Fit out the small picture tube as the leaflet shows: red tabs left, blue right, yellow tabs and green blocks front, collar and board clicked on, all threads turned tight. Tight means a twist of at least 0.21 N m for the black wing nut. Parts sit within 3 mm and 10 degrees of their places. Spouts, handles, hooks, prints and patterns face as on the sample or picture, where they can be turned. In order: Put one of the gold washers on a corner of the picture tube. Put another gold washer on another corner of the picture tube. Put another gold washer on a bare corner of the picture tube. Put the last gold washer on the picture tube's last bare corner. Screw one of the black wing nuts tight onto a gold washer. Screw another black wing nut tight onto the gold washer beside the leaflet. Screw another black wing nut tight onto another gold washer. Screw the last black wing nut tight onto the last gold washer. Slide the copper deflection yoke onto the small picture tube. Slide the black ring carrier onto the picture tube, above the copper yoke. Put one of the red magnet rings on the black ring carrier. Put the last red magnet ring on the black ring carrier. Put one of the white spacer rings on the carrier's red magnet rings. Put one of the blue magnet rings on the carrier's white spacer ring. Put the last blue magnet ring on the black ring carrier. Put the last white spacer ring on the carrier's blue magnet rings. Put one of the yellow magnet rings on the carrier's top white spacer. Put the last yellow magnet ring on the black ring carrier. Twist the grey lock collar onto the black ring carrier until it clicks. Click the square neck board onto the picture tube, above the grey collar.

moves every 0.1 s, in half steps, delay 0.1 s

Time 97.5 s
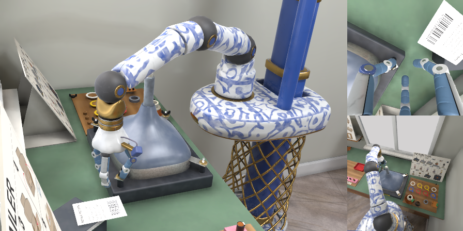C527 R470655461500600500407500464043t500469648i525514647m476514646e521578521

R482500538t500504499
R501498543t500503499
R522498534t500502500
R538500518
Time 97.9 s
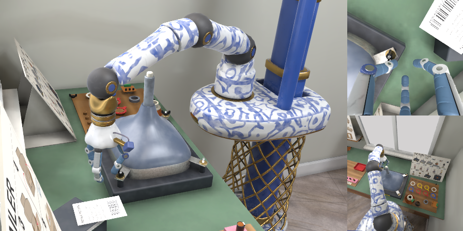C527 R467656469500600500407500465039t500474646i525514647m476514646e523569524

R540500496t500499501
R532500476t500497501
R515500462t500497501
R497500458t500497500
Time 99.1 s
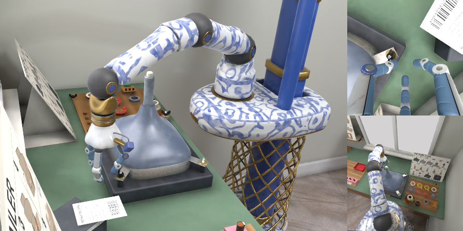C527 R467656469500600500407500464039t500474646i525514647m476514646e523569524

R538498493t500498501
R527500473t500497501
R510500464t500497501
R493500462
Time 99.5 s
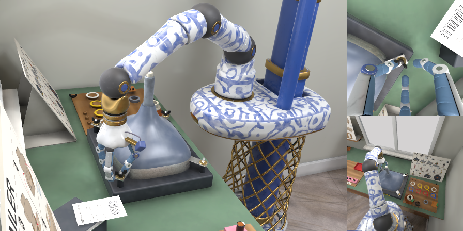C527 R474656466500600500407500464041t500472647i525514647m476514646e526569522

R476502473
R467502485
R475500494t500505499
Rt500510498
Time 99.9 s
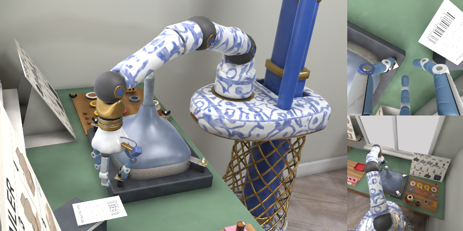C527 R470656462501600500407501464047t500463648i525514647m476514646e522577521

R492502499t500513497
Rt500516496
R493502498t500513496i503502500m497501500
R503502497t500514496
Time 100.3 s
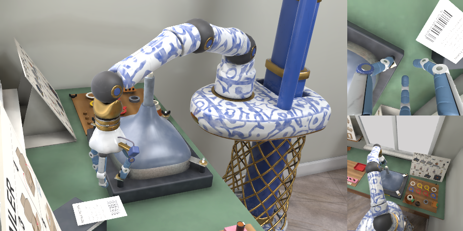C527 R470656462501600500407501464047t500463648i525514647m476514646e522577521

R512502498t500515495
R498500501500510500500
R475498507500522500500t500511496
R463498515500528503500
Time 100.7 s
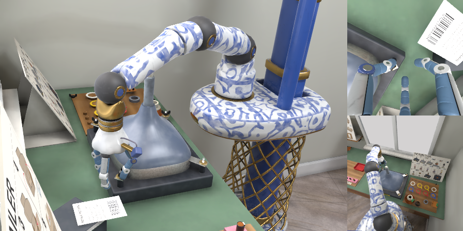C527 R471656462501600500405501469047t500469646i527516647m473515646e522577521

R462498520500530503500
R467500526501530502500
R470500530501526502500t500517496
R475500526501516502500t500519495
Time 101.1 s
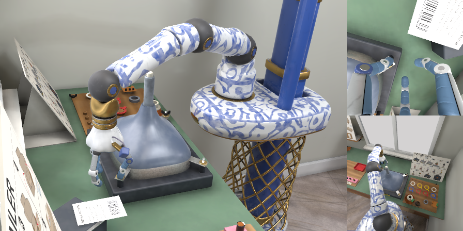C527 R467656464501600499401501490052t500462647i528516647m473515646e521576522

R478500523t500521495
Rt500523494
Rt500525493
Rt500526493
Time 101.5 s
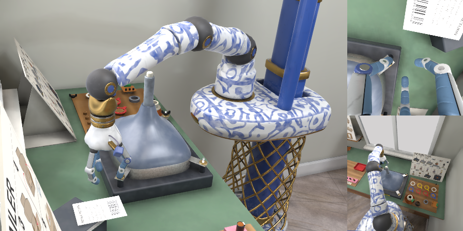C527 R467656465501600499400501496052t500461648i528516647m473515646e521576522

R478500523t500527492
R473500527t500528491
R470500530t500529491
R471500531t500530490
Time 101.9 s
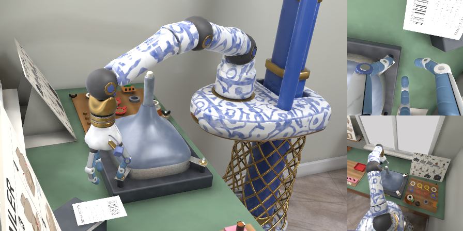C527 R467656465502600498400502496052t500462648i528516647m473515646e520575522

R471500531t500531489
Rt500532488
Rt500534488
Rt500535487
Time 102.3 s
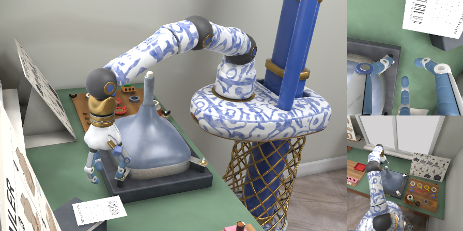C527 R467656465502600498400502497052t500462648i528516647m473515646e520575523

Rt500535486
R470502532
Rt500535486
R469500535t500535485
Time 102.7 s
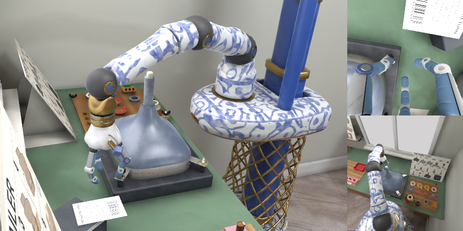C527 R467656465502600498400502497051t500463648i528516647m473515646e520575523

R468500536
hold
Rt500535484
hold
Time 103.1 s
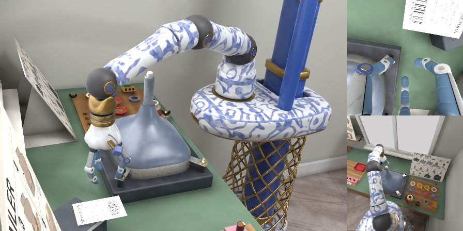C527 R467656465502600498400502498051t500463648i528516647m473515646e520575523

hold
hold
R485500517t500531486i504502500m496503500
R500498503
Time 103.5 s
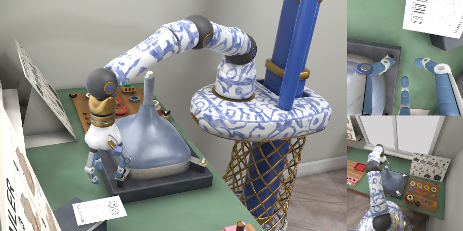C527 R467656465502600498400502498049t500466646i528516647m472516646e521575522

R500494500t500528487
R494486502
R487474506t500521490
R484460513t500511497i497498500m502499501
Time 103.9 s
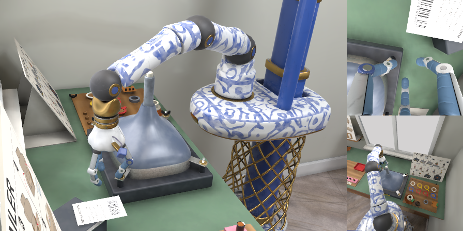C527 R469655464501600500400501496050t500473644i531518647m469518646e522575522

R475452536501492502500t500499501i492495500m507496500e501468514
R466452566501488502500t500494503i489494500m510494500
R466464582500482500500t500488504i489494500m511494500
R463472594500478500500t500493502i490494500m510494500
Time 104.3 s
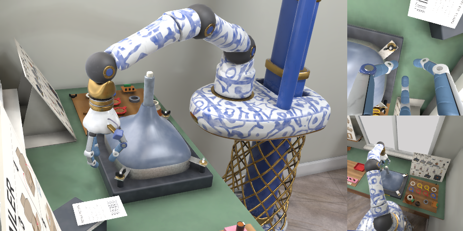C527 R463646476500600500401499488039t500470646i522513647m477513647e522564527

R458480604502478499500t500505499i495497498m504498498
R457484606502478499500t500519494i483490490m516491491
R459490605502478499500t500504500i498499500m503498500
R459492605500478500500t500504501m500500502
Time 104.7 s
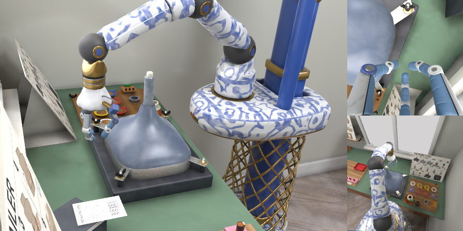C527 R454643498500600500404500471012t500481643i509505642m489507642e519554538

R457496606500480500500t500498503m496502504
R459500605501480502500m498501502
R459504605503478500500t500504501
R459504605502478499500t500506498i492495496m507496496
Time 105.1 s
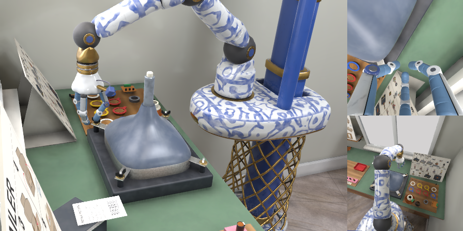C527 R446643520500600500410500456021t500479646i515509647m485509647e514549549

R459506605500478500500t500517492i478487486m522487486e474498541
R459508605500478500500t500503499i497498499m503498499
R458510604501480502500t500497503i507504504m493504504
R458514604501480502500t500493504
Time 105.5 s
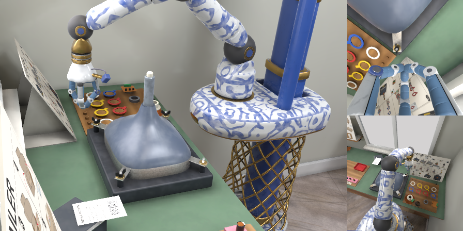C527 R437645543500600500418500442006t500486645i509504644m491505644e508549558

R459516605500478500500
R460516604500478500500i503502501
R459518605500478500500
R460520604501478502500
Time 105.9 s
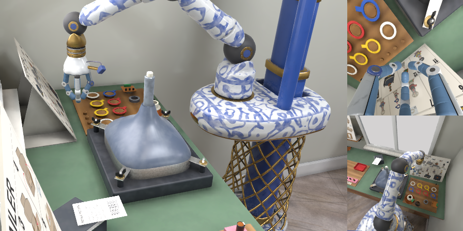C527 R428648565500600499429500430019t500482647i515508647m485509647e501553570

R460524604501478502500
R461526601500480500500
R461528601500480500500
R461530598501478502500
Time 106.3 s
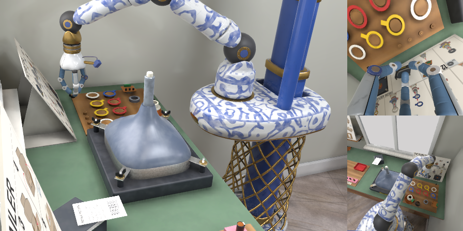C527 R419654587501600500441500419019t500482647i515508647m485509647e493561582

R461532601501478502500
R462536600500478503500
R463540597500478503500
R465540587501480502500
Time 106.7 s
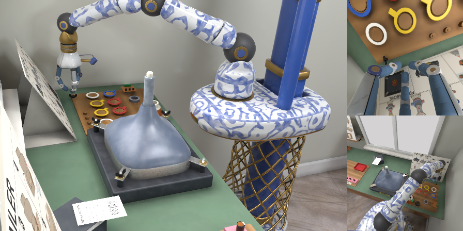C527 R411661608500600500455500411019t500482647i515508647m485509647e487575595

R473538565500482500500
R484530541501486502500
R494518521
hold
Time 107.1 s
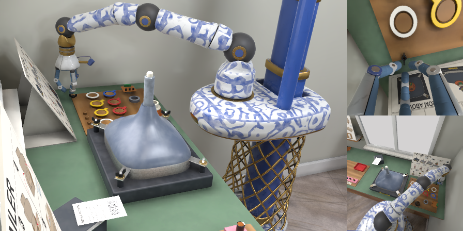C527 R407668619500600500464500407019t500482647i515508647m485509647e484587602

R500500500500500500500
hold
hold
R499512498
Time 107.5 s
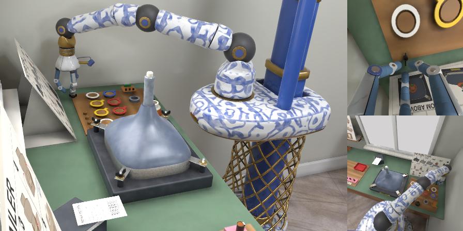C527 R407668619500600500464500407019t500482647i515508647m485509647e484587602

R497524497t500503500i497499500m502499500
R499524498t500505500i495497500m504497500
R500516497
Rt500505500i495497500m505497500
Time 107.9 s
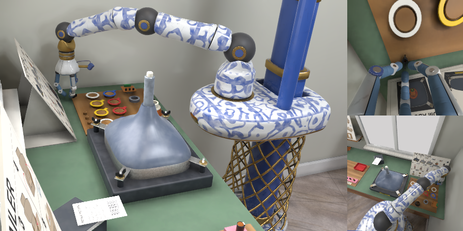C527 R407672618501600500464500407012t500486647i512507647m488507647e483590602

R500502500t500505500i495497500m505498500
Rt500505500i495497500m505498500
Rt500505500i494497499m505497500
Rt500500499i498499499m505497500
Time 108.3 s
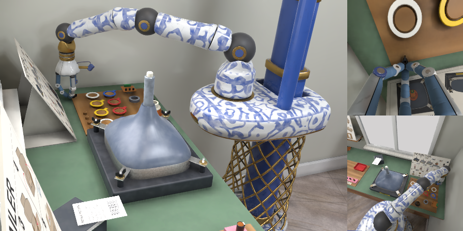C527 R407673618500600500464500407002t500491647i508505648m493504647e483590602

R500498500t500504498i493495496m504497497
R500488500t500508495i489492492m509495493
R503474497t500512493i484490489m512493490
R511460494i486491490m511494492
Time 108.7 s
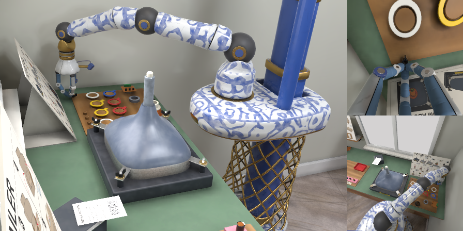C527 R407670618500600500464500407000t500491646i506504647m495502645e484588601

R520450486m510495494
R538436474t500510495e526404471
R558428464
R570426456
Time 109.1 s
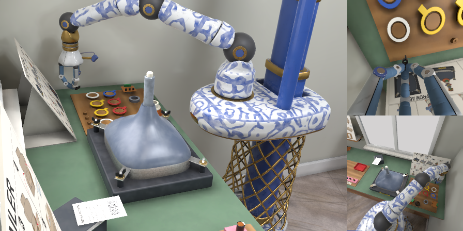C527 R415658613500600500465500406000t500492646i506504646m495503645e489568596

R575432452
R577436448
R578438444i487490491
R582442442
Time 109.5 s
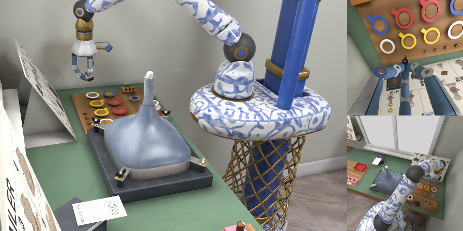C527 R431644602499600500464500407000t500492646i506504647m495503645e503547589

R583446441
R582450439
R581452437
R581454435t500511494i488489491
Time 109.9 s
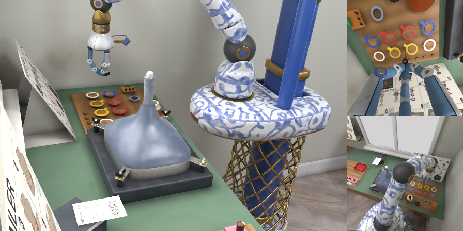C527 R449633589499600500465500406000t500492646i506504647m495503645e520533584

R581456435
R581458432
R582460429
R580464427
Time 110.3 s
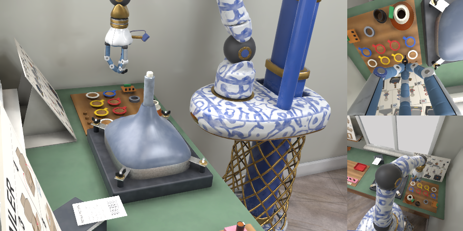C527 R466625575499600500465500406000t500492646i506504647m495503645e537525582

R580466427
R579466426
R578468424
R580472420i488488491m509496495
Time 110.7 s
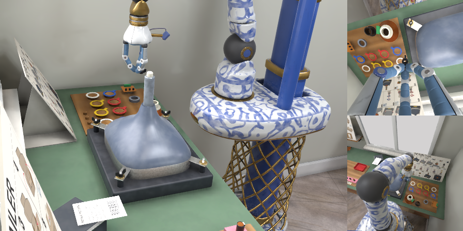C527 R483618559499600500465500406000t500492646i506504647m495503645e552521583

R578476419
R577480417
R575482414
R573488413
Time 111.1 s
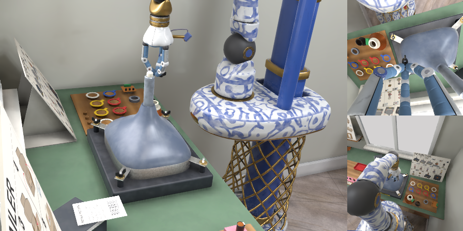C527 R500614542499600501465500406000t500492646i507504647m495503645e561520584

R572492411
R571498409
R568506406
R563514406
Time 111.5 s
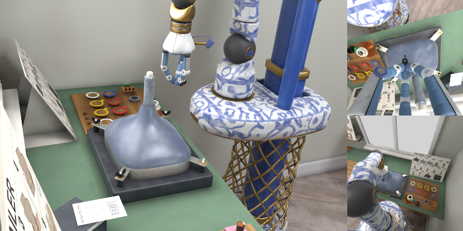C527 R514614523499600501465500406000t500492646i507504647m495503645e561520581

R558524407
R553536406
R547550408
R536566417i488488490m508496495
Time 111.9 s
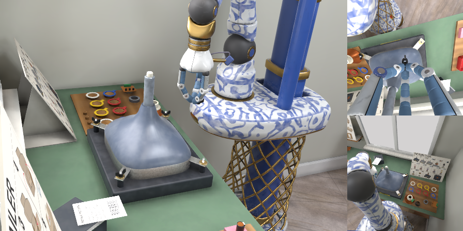C527 R526621504499600501465501406000t500492646i507504647m495503645e553522570

R527582429
R517592445
R510596461
R504580479
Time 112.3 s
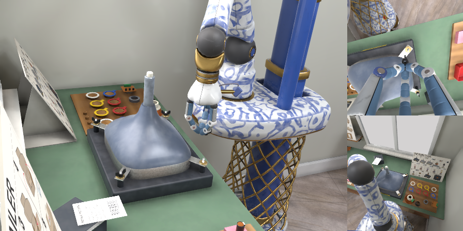C527 R530639492500600501465500406000t500492646i507504647m495503645e545529555

R501558492
R497528497m507496496
hold
R500500500
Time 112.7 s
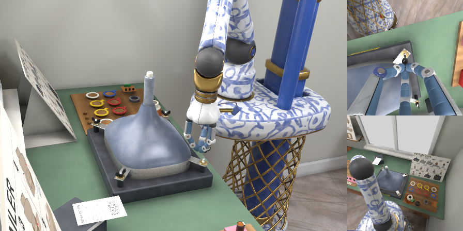C527 R530647491500600500465500406000t500492646i507504647m495503645e542532550

hold
R500502500
R498510501498502494500
R498520501495502491500
R497522503494500489500
